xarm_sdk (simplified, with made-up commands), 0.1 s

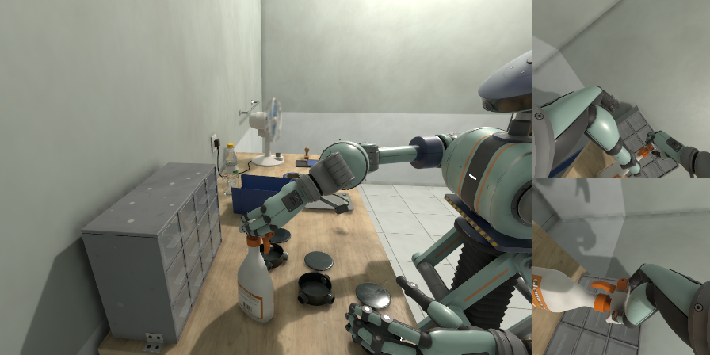R 690 203 255, 72 -33 -60, 42 91 0, 17, tips 15 30 124, 18 63 126, 4 62 125, -13 55 122. L 464 404 272, 66 -75 2, -75 -66 -6, 96, tips 15 12 123, 21 -106 124, 4 -106 125, -13 -107 122. Camera 599 742 603, 11 -92 -38, -99 -11 -1
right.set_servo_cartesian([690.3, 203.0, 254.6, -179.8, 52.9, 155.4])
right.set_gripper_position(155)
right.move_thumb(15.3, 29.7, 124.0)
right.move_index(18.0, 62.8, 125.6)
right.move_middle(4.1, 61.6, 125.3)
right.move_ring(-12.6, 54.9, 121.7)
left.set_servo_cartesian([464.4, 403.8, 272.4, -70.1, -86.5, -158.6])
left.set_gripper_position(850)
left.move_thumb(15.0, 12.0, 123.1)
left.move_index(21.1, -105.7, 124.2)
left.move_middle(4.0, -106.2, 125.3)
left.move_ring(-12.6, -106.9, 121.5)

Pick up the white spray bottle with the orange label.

right.set_servo_cartesian([690.1, 203.6, 255.1, -179.9, 52.9, 155.5])
right.set_gripper_position(23)
right.move_thumb(20.4, 68.7, 104.6)
right.move_index(20.1, 35.6, 113.9)
right.move_middle(4.8, 48.3, 119.2)
right.move_ring(-12.3, 55.3, 121.7)
left.set_servo_cartesian([464.3, 403.9, 272.4, -70.0, -86.5, -158.7])
